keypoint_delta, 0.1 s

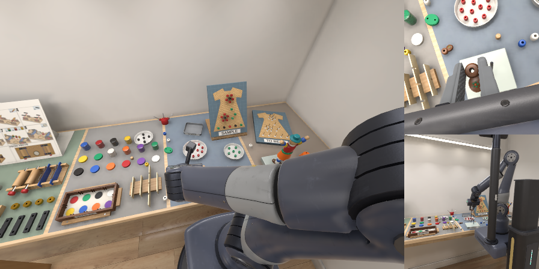R -56 516 298, -4 79 62, 100 -1 7, 20. Base. Camera 700, 0 74 67, 100 0 0

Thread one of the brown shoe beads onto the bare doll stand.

R501503506506500500489501499 B500500500
